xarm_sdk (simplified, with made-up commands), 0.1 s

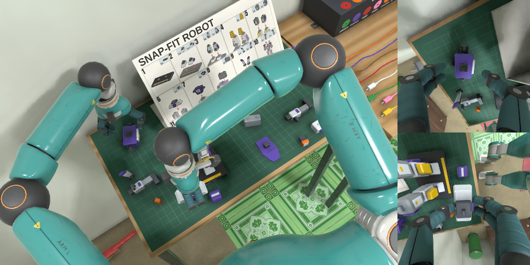R 349 78 116, -3 1 -100, -100 -2 3, 31, tips 0 -23 145, 12 24 146, -12 25 146. L 609 192 83, 0 1 -100, -25 -97 -1, 67, tips 0 42 145, 12 -41 147, -12 -41 147. Base. Camera 64 62 898, 48 -6 -88, -34 -93 -12
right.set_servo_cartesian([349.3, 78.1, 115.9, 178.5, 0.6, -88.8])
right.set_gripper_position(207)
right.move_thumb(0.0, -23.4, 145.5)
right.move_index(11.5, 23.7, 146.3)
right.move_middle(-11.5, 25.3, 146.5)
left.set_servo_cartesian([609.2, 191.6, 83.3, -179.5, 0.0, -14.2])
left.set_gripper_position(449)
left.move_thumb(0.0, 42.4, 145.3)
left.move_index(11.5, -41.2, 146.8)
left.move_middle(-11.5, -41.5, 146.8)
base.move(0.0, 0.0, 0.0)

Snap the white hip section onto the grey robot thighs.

right.set_servo_cartesian([385.1, 60.0, 151.9, 178.3, 0.1, -86.8])
right.set_gripper_position(108)
right.move_thumb(0.0, -13.4, 142.5)
right.move_index(11.5, 16.7, 144.3)
right.move_middle(-11.5, 16.3, 144.5)
left.set_servo_cartesian([609.2, 191.8, 82.9, -179.5, 0.0, -14.2])
left.set_gripper_position(453)
left.move_thumb(0.0, 41.8, 145.0)
left.move_index(11.5, -41.5, 146.8)
left.move_middle(-11.5, -41.8, 146.8)
